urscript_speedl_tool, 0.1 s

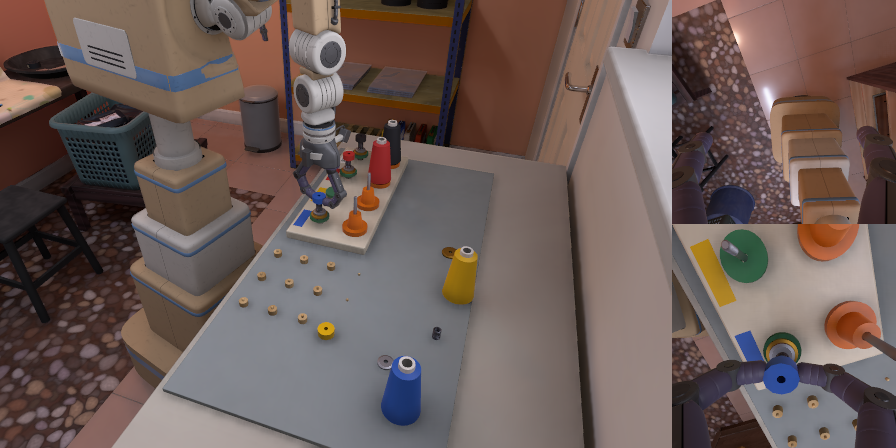R -32 544 795, -1 100 0, 75 0 -67, 20, tips 0 -20 130, 0 16 130. L -287 423 1596, 0 100 0, 82 0 -57, 126, tips 0 75 146, 0 -74 147. Base. Camera 1480, 0 60 80, 100 0 0

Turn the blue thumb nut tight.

speedl(in_tool([0.000, 0.000, 0.000, 0.00, -0.01, -0.09]), a=5) # right
rq_move(245) # right
set_thumb([0.000, -0.024, 0.013]) # right
set_index([0.000, 0.042, 0.028]) # right
speedl(in_tool([0.000, 0.000, 0.000, 0.00, 0.00, 0.00]), a=5) # left
rq_move(0) # left
set_thumb([0.000, 0.000, 0.000]) # left
set_index([0.000, 0.000, 0.000]) # left
set_base([0.000, 0.000, 0.00])
